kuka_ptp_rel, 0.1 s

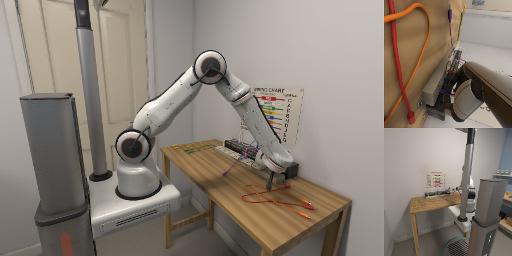R joints 28 38 107 -68 -71 -14, 725 -107 58, 87 2 -48, -2 100 1, 3, tips 25 49 155, 25 87 157, 9 62 105, -14 57 94, -30 55 85. Torso joints 556. Base. Camera -81 -642 472, 48 84 -24, 87 -50 1

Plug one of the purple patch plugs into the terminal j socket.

PTP_REL {A1 0.00, A2 -0.16, A3 -0.12, A4 -0.17, A5 0.01, A6 0.32}
GRIP(3.1)
SET_index({index_x 0.3, index_y -1.5, index_z -0.1})
